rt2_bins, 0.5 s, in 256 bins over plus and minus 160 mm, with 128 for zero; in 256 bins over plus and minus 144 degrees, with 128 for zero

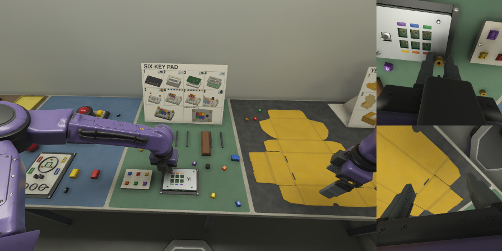R 336 -440 153, 0 0 -100, -77 64 0, 94. L 416 94 39, 0 0 -100, 8 100 0, 23. Base. Camera 128 1 636, 66 1 -75, 2 -100 0

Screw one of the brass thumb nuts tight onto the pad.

0 128 128 128 128 128 128 0 128 128 127 128 128 184 192 128 128 128
